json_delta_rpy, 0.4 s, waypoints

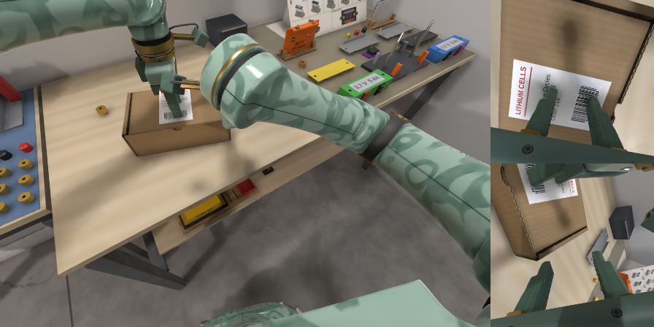R 557 -57 147, 78 1 -62, 62 1 78, 51. L 616 56 88, 1 0 -100, -100 -1 -1, 39. Base. Camera 204 -16 410, 55 -13 -82, -22 -98 0

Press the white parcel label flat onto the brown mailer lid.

{"right": {"position": {"x": 10.4, "y": -60.4, "z": 18.1}, "rotation": {"roll": -0.3, "pitch": 16.1, "yaw": -0.7}, "grip": 0.57}, "left": {"position": {"x": -0.1, "y": 0.2, "z": -6.3}, "rotation": {"roll": 0.1, "pitch": 0.6, "yaw": -0.1}}, "base": {"forward": 0.1, "left": 0.0, "turn_left": 0.0}}
